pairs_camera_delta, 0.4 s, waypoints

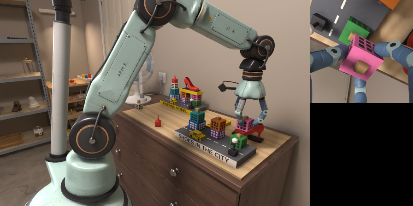R 325 64 650, 1 96 30, 79 -19 58, 41, tips 0 -27 145, 26 13 146, -27 13 146. Base. Camera 1275, -1 -95 -30

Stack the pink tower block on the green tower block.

position x=-18 y=+20 z=-2 rotation rx=+0.5 ry=+0.1 rz=-0.3 grip=-14 thumb thumb_x=+0 thumb_y=+6 thumb_z=-2 index index_x=-16 index_y=-4 index_z=-6 middle middle_x=+16 middle_y=-4 middle_z=-6 | base forward=+0 left=+0 turn_left=+0.0
